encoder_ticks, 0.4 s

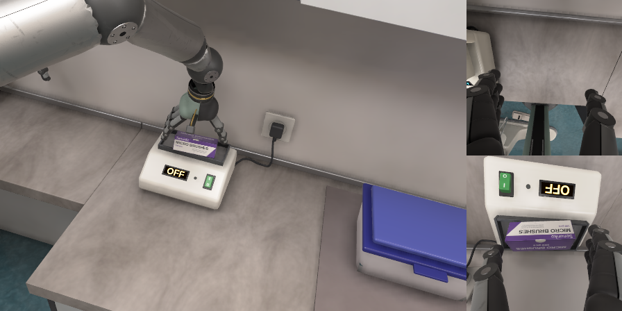R joints -63 140 16 68 -25 35 32, 665 -493 151, 22 9 -97, -18 98 5, 126, tips 0 -76 145, 23 75 147, 0 74 147, -23 74 147. L joints 54 -17 -16 60 8 -115 106, 672 -3 208, 0 0 -100, 0 -100 0, 126, tips 0 76 145, 23 -74 147, 0 -74 147, -23 -74 147. Torso joints 802. Camera -113 -707 780, 76 10 -65, 25 -96 13
1333,3645,2227,2821,1766,2442,2408,126,0,-76,145,23,75,147,0,74,147,-23,74,147,2663,1856,1867,2727,2136,734,3251,126,0,76,145,23,-74,147,0,-74,147,-23,-74,147,802

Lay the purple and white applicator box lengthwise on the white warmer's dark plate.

1309,3631,2242,2818,1780,2417,2425,126,0,-72,146,23,73,147,0,72,147,-23,72,147,2663,1856,1867,2726,2136,735,3251,126,0,76,145,23,-74,147,0,-74,147,-23,-74,147,802
